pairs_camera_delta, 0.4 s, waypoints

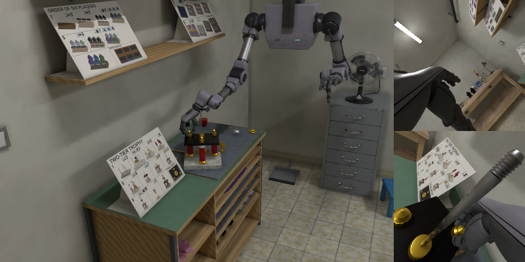R -42 12 2054, 5 93 37, -95 16 -27, 18, tips 13 30 124, 22 63 125, 5 63 124, -11 40 61, -27 38 56. L 640 -181 1803, -28 88 -38, 51 48 72, 96, tips 15 12 123, 26 -105 124, 5 -106 125, -16 -106 122, -40 -102 103. Base. Camera 975, -4 -92 -38

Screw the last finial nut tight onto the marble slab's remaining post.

R: position x=+0 y=+0 z=+0 rotation rx=+1.4 ry=+16.9 rz=+7.3 grip=-15 thumb thumb_x=+6 thumb_y=+26 thumb_z=-9 index index_x=-1 index_y=-13 index_z=-5 middle middle_x=+0 middle_y=-12 middle_z=-5 ring ring_x=+0 ring_y=+0 ring_z=-3 little little_x=+0 little_y=+1 little_z=-3 | L: position x=+0 y=+0 z=+0 rotation rx=+0.1 ry=+0.0 rz=+0.1 | base forward=+0 left=+0 turn_left=+0.0
